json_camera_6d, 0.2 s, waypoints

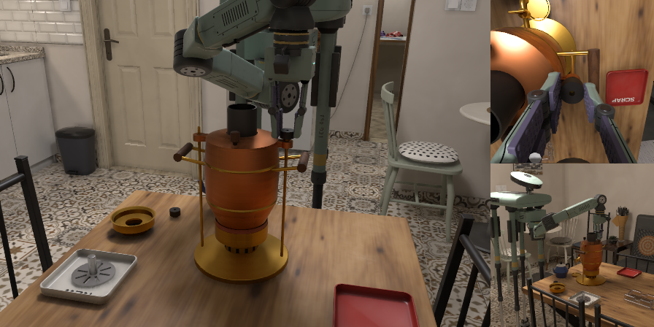R 80 -69 823, -1 94 35, 96 11 -27, 26. Base. Camera 522, 1 -94 -35
{"arm": {"position": [0.080, -0.069, 0.823], "rotation": [0.293, -0.333, 0.896, 0.956, 0.111, -0.272], "gripper": 0.026}, "base": [0.000, 0.000, 0.000]}

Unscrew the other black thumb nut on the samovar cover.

{"arm": {"position": [0.079, -0.071, 0.824], "rotation": [-0.241, -0.343, 0.908, 0.970, -0.078, 0.228], "gripper": 0.018}, "base": [0.000, 0.000, 0.000]}
